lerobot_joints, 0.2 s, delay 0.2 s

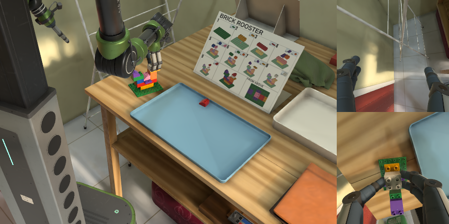R joints 0 -1 89 32 -63 121, 498 -171 108, 1 -2 -100, -65 -76 1, 25, tips 0 -21 144, 12 21 146, -12 22 145. L joints 18 -12 110 29 -91 27, 487 281 194, 66 10 -74, -42 -78 -47, 126, tips 0 75 145, 12 -74 147, -12 -74 147. Torso joints 816. Base. Camera -657 -661 951, 71 25 -66, 36 -93 4
{"right_j1.pos": 0.1, "right_j2.pos": -1.3, "right_j3.pos": 89.1, "right_j4.pos": 32.4, "right_j5.pos": -63.1, "right_j6.pos": 121.4, "right_grip.pos": 20, "right_thumb_x.pos": 0.0, "right_thumb_y.pos": -20.7, "right_thumb_z.pos": 143.9, "right_index_x.pos": 11.5, "right_index_y.pos": 21.2, "right_index_z.pos": 145.6, "right_middle_x.pos": -11.5, "right_middle_y.pos": 21.7, "right_middle_z.pos": 145.2, "left_j1.pos": 18.0, "left_j2.pos": -12.0, "left_j3.pos": 109.9, "left_j4.pos": 28.6, "left_j5.pos": -91.5, "left_j6.pos": 27.4, "left_grip.pos": 100, "left_thumb_x.pos": 0.0, "left_thumb_y.pos": 75.2, "left_thumb_z.pos": 145.4, "left_index_x.pos": 11.5, "left_index_y.pos": -74.1, "left_index_z.pos": 146.5, "left_middle_x.pos": -11.5, "left_middle_y.pos": -74.1, "left_middle_z.pos": 146.5, "t1.pos": 816.3, "forward.pos": 0.0, "left.pos": 0.0, "turn_left.pos": 0.0}

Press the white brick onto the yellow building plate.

{"right_j1.pos": 0.4, "right_j2.pos": -1.4, "right_j3.pos": 87.5, "right_j4.pos": 33.6, "right_j5.pos": -61.6, "right_j6.pos": 119.9, "right_grip.pos": 8, "right_thumb_x.pos": 0.0, "right_thumb_y.pos": 5.3, "right_thumb_z.pos": 131.9, "right_index_x.pos": 11.5, "right_index_y.pos": -0.8, "right_index_z.pos": 137.4, "right_middle_x.pos": -11.5, "right_middle_y.pos": 1.7, "right_middle_z.pos": 138.1, "left_j1.pos": 17.9, "left_j2.pos": -11.8, "left_j3.pos": 109.8, "left_j4.pos": 28.5, "left_j5.pos": -91.6, "left_j6.pos": 27.6, "left_grip.pos": 100, "left_thumb_x.pos": 0.0, "left_thumb_y.pos": 75.2, "left_thumb_z.pos": 145.4, "left_index_x.pos": 11.5, "left_index_y.pos": -74.1, "left_index_z.pos": 146.5, "left_middle_x.pos": -11.5, "left_middle_y.pos": -74.1, "left_middle_z.pos": 146.5, "t1.pos": 815.5, "forward.pos": -0.1, "left.pos": 0.0, "turn_left.pos": 0.0}
